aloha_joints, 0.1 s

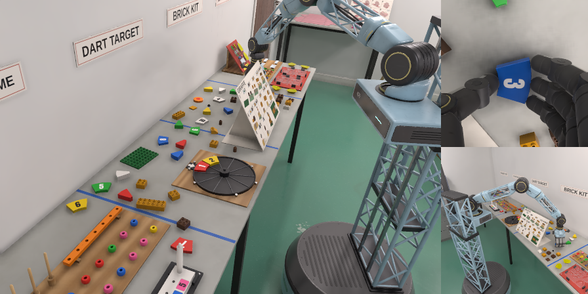R joints 57 67 -1 71 1 42 78, 499 -689 28, 0 0 -100, -72 -70 0, 40, tips 0 -32 176, 30 28 178, 0 31 178, -30 28 177. Torso joints 633. Base. Camera 706 1174 826, -2 -85 -53, -100 -1 6
[0.990, 1.173, -0.020, 1.239, 0.022, 0.732, 1.358, 0.26, 0.000, -0.032, 0.176, 0.030, 0.028, 0.178, 0.000, 0.031, 0.178, -0.030, 0.028, 0.177, 0.633, 0.000, 0.000, 0.000]

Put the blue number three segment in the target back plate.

[0.984, 1.129, 0.000, 1.251, -0.006, 0.764, 1.340, 0.17, 0.000, -0.028, 0.175, 0.030, 0.028, 0.177, 0.000, 0.027, 0.177, -0.030, 0.028, 0.177, 0.632, 0.000, 0.000, 0.000]
